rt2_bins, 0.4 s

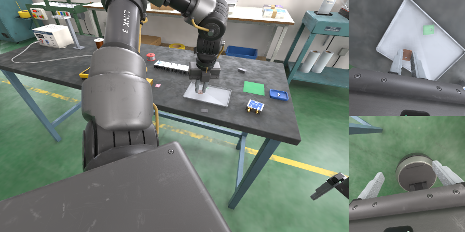R 457 25 820, 0 0 -100, 0 -100 0, 110. L 420 566 838, 7 17 -98, 93 -37 0, 19. Camera 84 77 1219, 30 68 -67, 92 -40 0

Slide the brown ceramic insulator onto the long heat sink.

0 128 128 128 128 128 128 0 128 196 148 127 128 103 233
